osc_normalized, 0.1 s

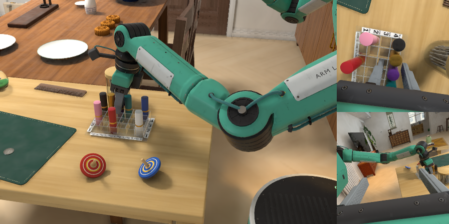R 471 -261 321, 9 99 -7, 99 -10 -13, 110. L 733 108 44, 22 0 -98, -4 -100 -1, 37. Camera 500 916 564, 10 -83 -55, -99 -13 1

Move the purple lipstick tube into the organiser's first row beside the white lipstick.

[0.000, 0.000, 0.000, 0.000, 0.000, 0.000, -1.00, 0.001, -0.003, -0.001, 0.000, 0.000, 0.000, 0.73]
